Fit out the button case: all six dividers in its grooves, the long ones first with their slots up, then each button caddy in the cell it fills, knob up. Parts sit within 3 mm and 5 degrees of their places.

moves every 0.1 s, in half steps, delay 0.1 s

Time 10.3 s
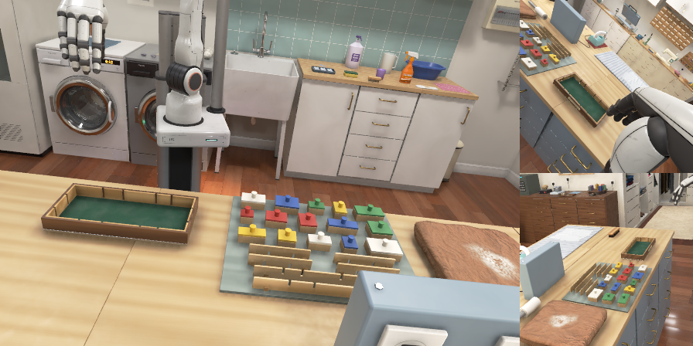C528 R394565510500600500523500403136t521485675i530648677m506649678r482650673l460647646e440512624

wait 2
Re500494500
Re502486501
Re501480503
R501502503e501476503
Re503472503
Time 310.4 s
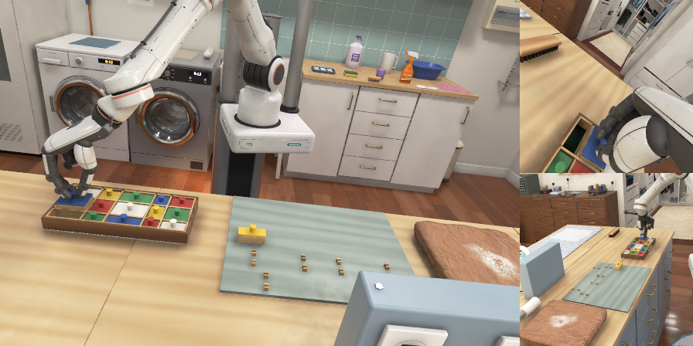C528 R404625434500600499400500500004t521555676i534581678m509580678r485561579l469560572e482502512

R501508503
R502506501
R502506501
R502508501
R501508503
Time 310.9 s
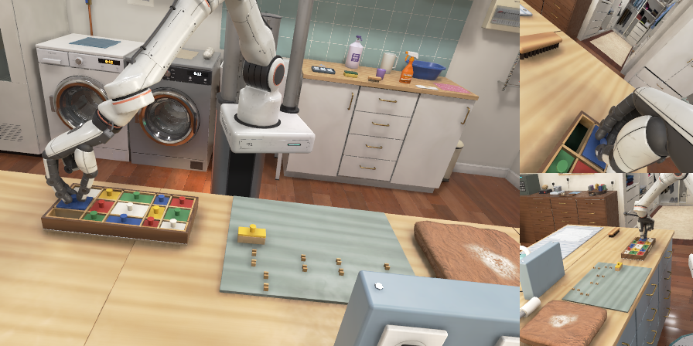C528 R404628434500600499400500500004t521555676i534581678m509580678r485561579l469560572e482503511

R501508503
R503508503
hold
R501498503
hold
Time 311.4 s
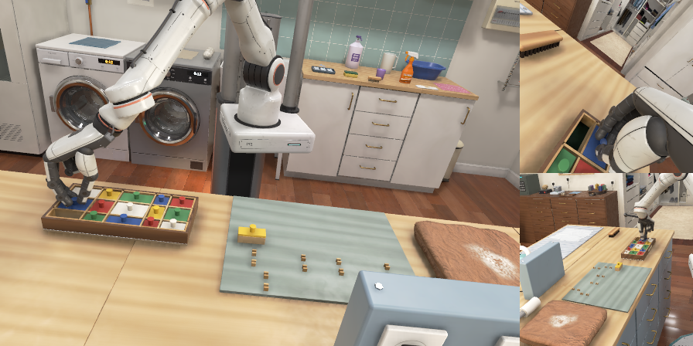C528 R404629434500600499400500500004t521555676i534581678m509580678r485561579l469560572e481503511

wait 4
Rt501508498i498494498m500497499
Rt500501500i500499500m500499500
Rt500499500i500501500m500501500
Rt500499500i500502500m500502500
Rt500498500i500502500m500503500
Rt500498500i500503500m500503500
Rt500496500i500504500m500504500
Rt500496500i500504500
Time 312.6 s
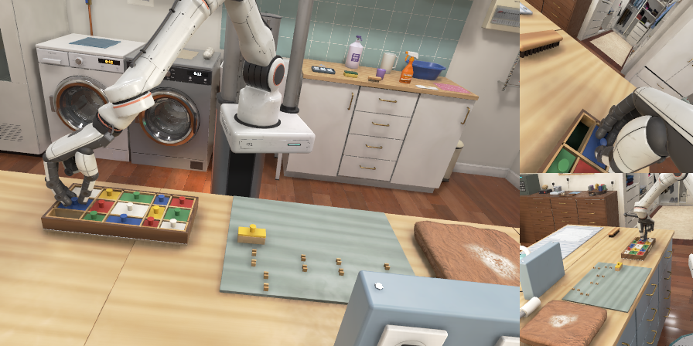C528 R404629434500600499400500500012t521552676i534585678m509584678r485561579l469560572e481503511

Rt500496500m500501500
Ri500502500
R504488501t500498500r501500500l499500500
R504468501
R519456500i500498500r501500504l500497503
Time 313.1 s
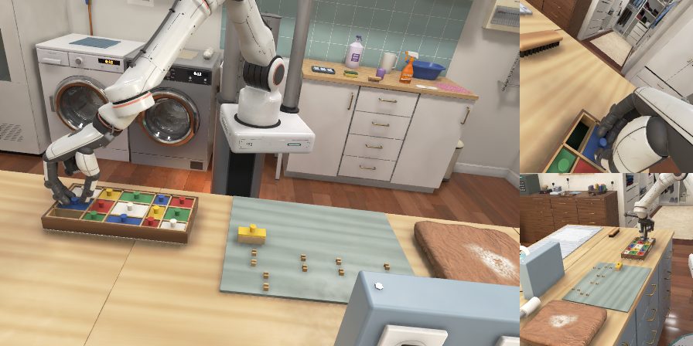C528 R404628435500600499400500500017t521548676i534589678m509585678r486561579l468560572e482502512

R548456496i500497500r500498505l501498504
R577468493r499497510l502497508
R594484491l501499504
R603496492r499500505l502497505
R603498490r500500503l501499504
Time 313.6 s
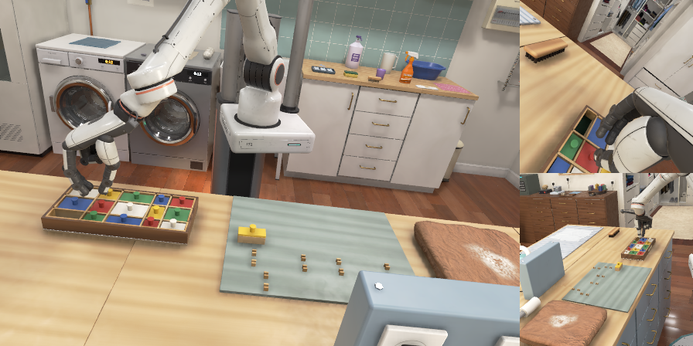C528 R422620433499600498400499500016t521548676i534586678m509585678r486557589l469556579e493496516

R603498490r500500503l501500505
R603500492r500500503l500500502
R603500492501502496500r500499502l500501501
R603498490
R603500490
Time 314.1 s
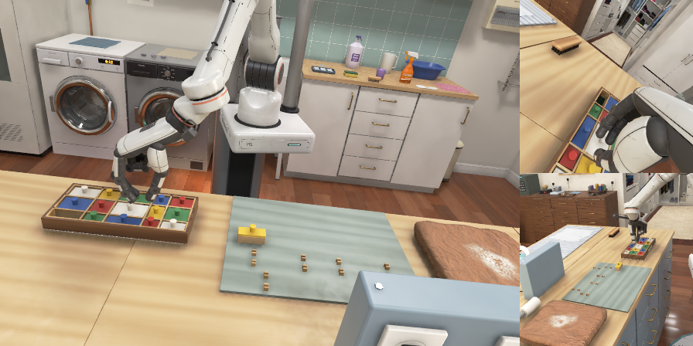C528 R450619430499600498400499501016t521548676i534586678m509585678r486557593l469555584e503493517

R603500490l501500501
R603500490
R603500490501500498500
R603500490
R601498489
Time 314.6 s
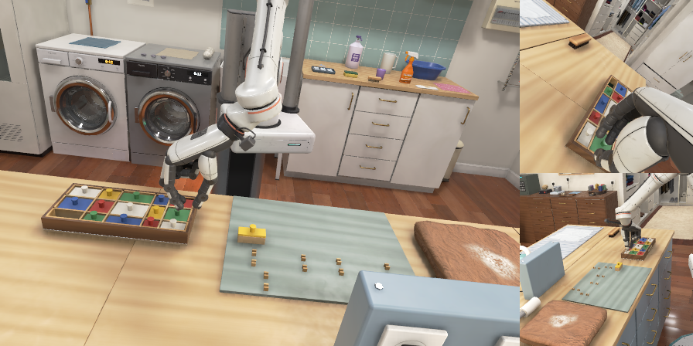C528 R481620427499600499400499501016t521548676i534586678m509585678r486557594l470555585e514494516

R599500491
R599500491
R593500490
R581504493
R564512493
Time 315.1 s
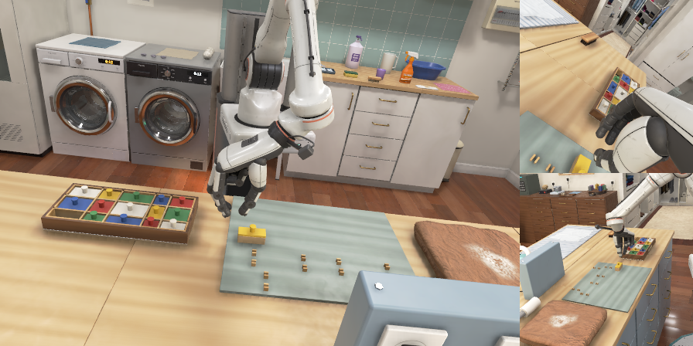C528 R507620425499600499400499501016t521548676i534586678m509585678r486557594l470555585e523496513

R542520496
R524520498
R508510501
hold
hold
